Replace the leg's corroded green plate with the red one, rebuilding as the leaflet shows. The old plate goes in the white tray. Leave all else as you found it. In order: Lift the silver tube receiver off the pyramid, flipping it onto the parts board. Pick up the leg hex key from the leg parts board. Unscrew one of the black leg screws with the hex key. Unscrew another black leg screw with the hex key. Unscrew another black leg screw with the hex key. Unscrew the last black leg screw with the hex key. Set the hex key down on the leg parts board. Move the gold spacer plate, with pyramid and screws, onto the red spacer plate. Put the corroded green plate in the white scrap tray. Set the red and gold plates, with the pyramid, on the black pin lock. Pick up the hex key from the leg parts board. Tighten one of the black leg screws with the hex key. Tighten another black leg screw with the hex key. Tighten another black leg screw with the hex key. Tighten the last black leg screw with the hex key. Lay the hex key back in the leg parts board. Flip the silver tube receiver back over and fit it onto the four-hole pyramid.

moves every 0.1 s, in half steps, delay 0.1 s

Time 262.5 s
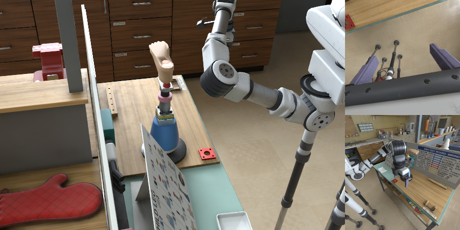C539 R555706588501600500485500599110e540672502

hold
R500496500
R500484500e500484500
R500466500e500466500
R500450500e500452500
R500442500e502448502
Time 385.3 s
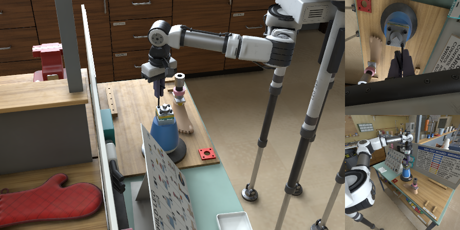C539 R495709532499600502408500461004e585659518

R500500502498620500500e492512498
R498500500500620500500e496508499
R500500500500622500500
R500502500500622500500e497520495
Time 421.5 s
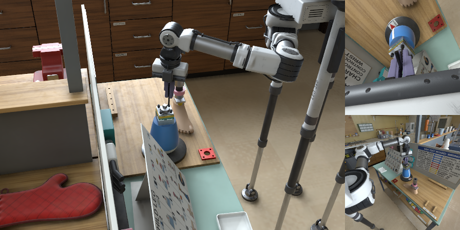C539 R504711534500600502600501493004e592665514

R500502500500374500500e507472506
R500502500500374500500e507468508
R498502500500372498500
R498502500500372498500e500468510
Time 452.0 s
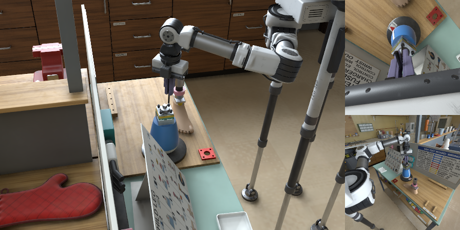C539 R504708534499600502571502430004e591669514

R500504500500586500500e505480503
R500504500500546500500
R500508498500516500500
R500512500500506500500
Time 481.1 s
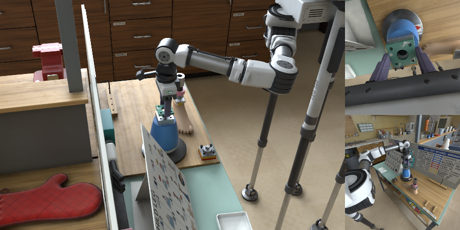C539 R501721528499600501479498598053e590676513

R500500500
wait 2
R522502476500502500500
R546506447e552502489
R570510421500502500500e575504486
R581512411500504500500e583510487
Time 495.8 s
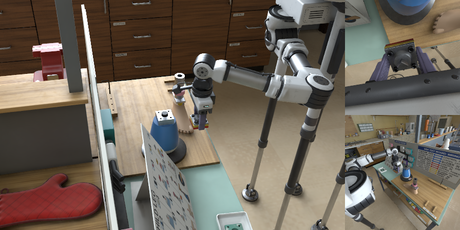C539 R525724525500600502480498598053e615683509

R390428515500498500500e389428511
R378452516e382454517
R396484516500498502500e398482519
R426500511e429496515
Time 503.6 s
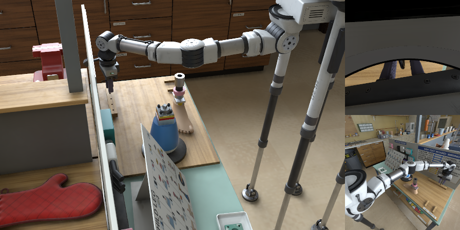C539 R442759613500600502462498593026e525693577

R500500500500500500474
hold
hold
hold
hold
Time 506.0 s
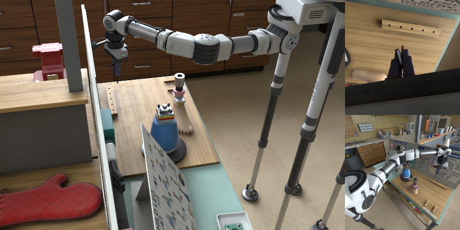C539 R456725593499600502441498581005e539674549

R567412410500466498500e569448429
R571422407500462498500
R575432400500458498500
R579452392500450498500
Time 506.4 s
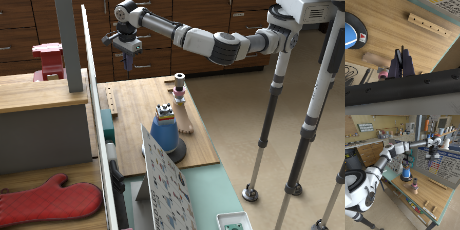C539 R470709575499600502423498564005e553665534

R581470389500444498500e594480434
R584482387500438498500e599480440
R584484387500438498500e599482448
R584486387500438498500e600490454
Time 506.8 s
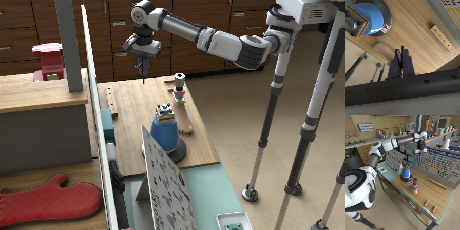C539 R486703552499600502404499529005e573662522

R583486389500440498500e598490462
R578488396500440498500e592490471
R567492408500438498500e578490480
R544506438500436498500e552494489
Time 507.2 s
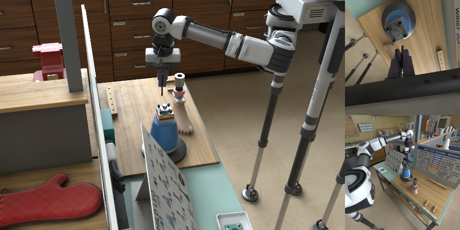C539 R503700529499600502402500482005e591660516

R523516468500440500500e530496494
R506514491500462500500
R502506498500484500500
hold
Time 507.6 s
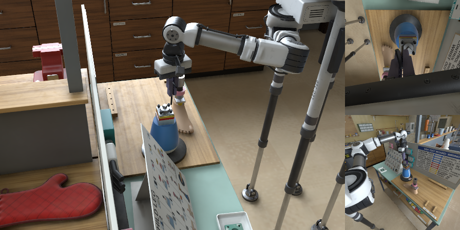C539 R506702525499600502411500455005e595659515

hold
hold
R500510502500480500500
R499520504500458500500
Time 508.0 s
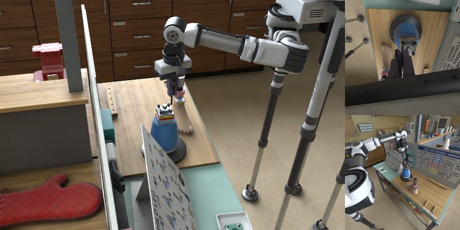C539 R506703525499600502413500451005e596660515

R500526502500446498500
R500522500500446498500e502494502
R500516500500446500500e503490503
R500510502500450500500e503490503
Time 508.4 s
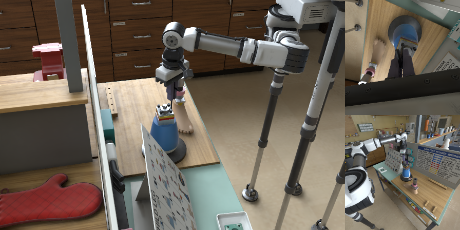C539 R506707525500600502437501422005e596659515

R500506500500468500500
R500502500500486500500
hold
hold
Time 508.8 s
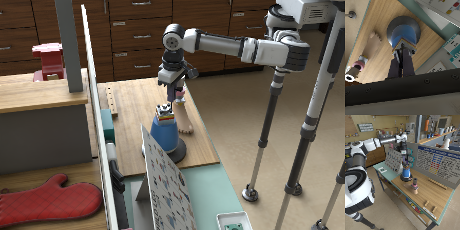C539 R506708525500600502450501414005e596658515

hold
R500506500
R500512500
R500512500
hold
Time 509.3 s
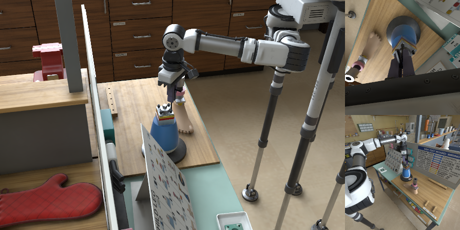C539 R506709525499600501450501414005e596659515

hold
R498508502
R498506502
R498506500
R500506498
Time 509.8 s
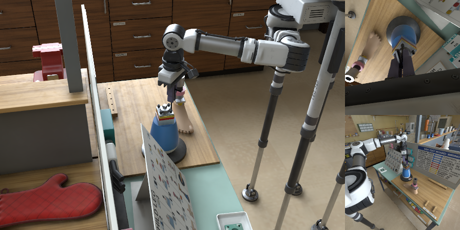C539 R506709525500600501450501414005e596659515

R502506498
R504506499
R504506501
R503506503
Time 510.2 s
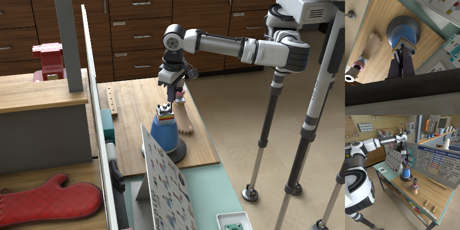C539 R506709525498600501449500414004e597659515

R503506505
R501506504
R499506504
R497506503
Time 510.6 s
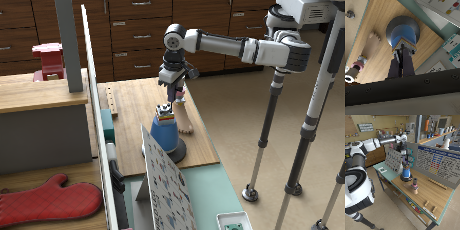C539 R506709525499600501450500414005e597659515

R498506502
hold
R500508500
hold
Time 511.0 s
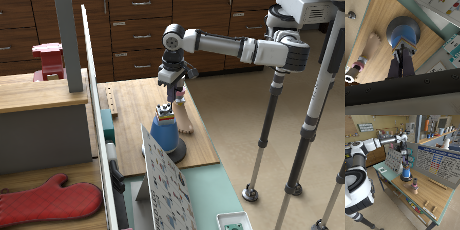C539 R506709525500600501450501414004e596659515

R502510502
hold
hold
hold
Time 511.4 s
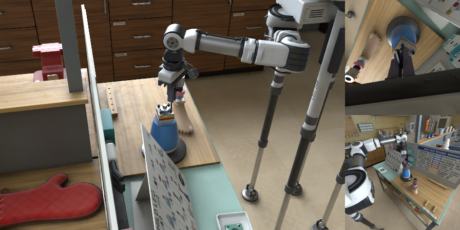C539 R506709525499600501450500414004e596659515

R500508502500548498500e497512497
R500508502500596498500e499522494
R500508502500626500500e493528492
R502508502502628500500e498532491
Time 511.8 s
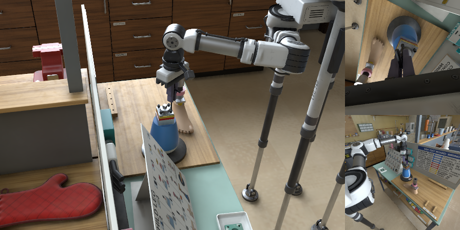C539 R506709525499600500420500441004e596662514

R502508502502628500500e495532493
R502508502500628498500e493530494
R502508502500628498500e493530494
R502508502500628498500e495528495
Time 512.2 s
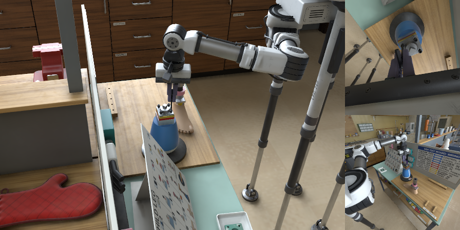C539 R506709525499600500406499534004e595667513

R502508502502628498500e493524496
R502508502500628498500e498516498
R502508502500628498500e502496500
R502508502500628498500e502496500
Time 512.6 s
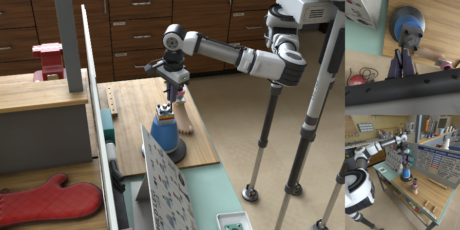C539 R506709525499600501465499594004e595669513

R502508502500628498500e496508499
R502508502500628498500e497518497
R502508502500628498500e502496500
R502508502500628500500e504492501
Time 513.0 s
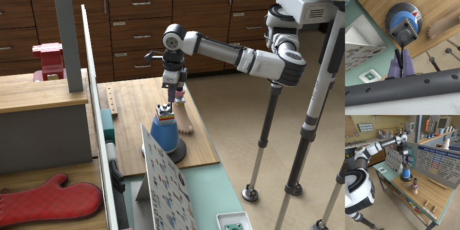C539 R506709525499600501540500592004e594669513

R502508500500628500500e502506498
R502508500502628498500e497520497
R502508500500628498500e500502500
R502508502500628500500e504492501
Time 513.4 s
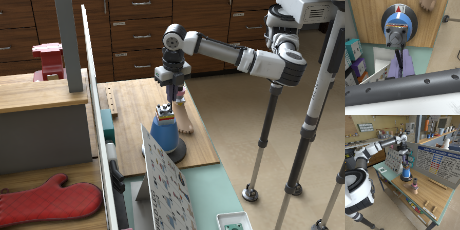C539 R506709525499600501596501529004e594669513

R502508502500628500500e498502500
R502508502500628498500e497516497
R502508502500628498500e496508499
R502508500500628500500e502494500
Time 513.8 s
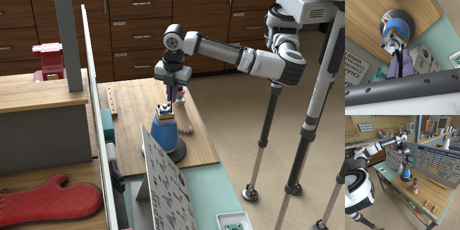C539 R506709525499600501577501436004e594669513

R502508500502628500500e502498500
R502506500500620498500e496508499
R500498502500578498500
R502490502500526498500
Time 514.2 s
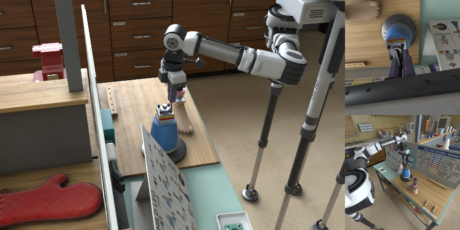C539 R506709525499600501516501401004e594669513

R502490500502462500500
R500492500502412500500e503482503
R500498500502386498500e503474505
R500500500500382498500
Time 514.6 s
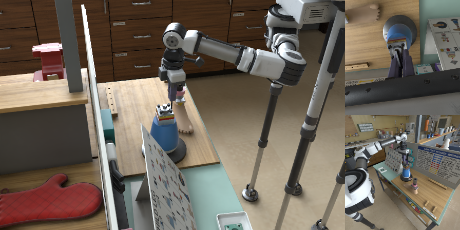C539 R506707526499600502556502417004e595666513

R500502498500382498500e503478505
R500500500500380500500
R500500500500380500500e505476505
R500498500500380500500e503474507
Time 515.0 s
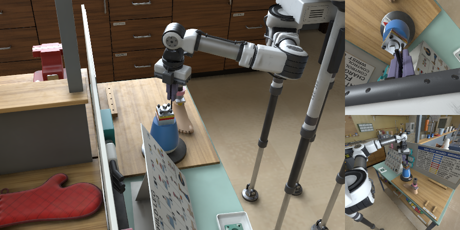C539 R506707525499600501599501485004e596662514

R500500500502380498500
R500500500502380498500
R500500500500380498500
R500500500500380498500e503476507
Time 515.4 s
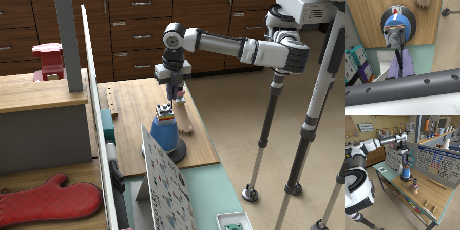C539 R506707525500600502578499562004e596659515

R500500500500380498500
R500500500500382500500
R500500500500382500500e502498500
R500500500502380500500
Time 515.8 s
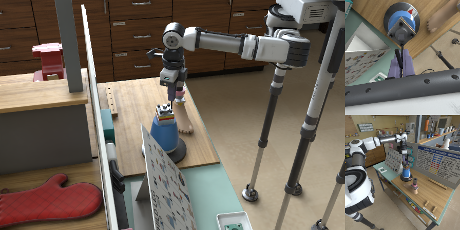C539 R506707525499600501508499600004e597655516

R500500500502380498500e500506498
R500500500500380498500
R500500500500380498500
R500500500500380500500e500506498
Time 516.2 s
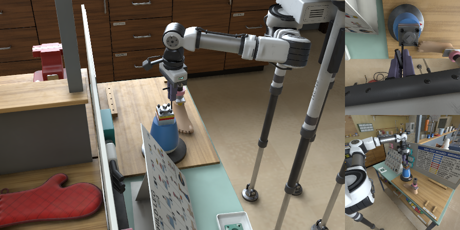C539 R506707525500600501440499580004e596654516

R500498500502380500500
R500500500502380500500
R500500500500380498500e499490504
R500500500500380498500e498506498
